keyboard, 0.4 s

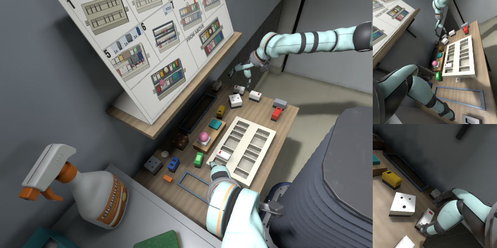R 145 610 661, -7 98 -16, -89 0 45, 54, tips 13 6 105, 18 73 106, 3 73 105. L 21 498 174, 0 100 0, 19 0 -98, 81, tips 13 10 103, 18 -89 104, 3 -90 105. Base. Camera 671, -11 79 61, 99 14 0

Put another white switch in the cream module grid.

R> a1 f19 w1 x1
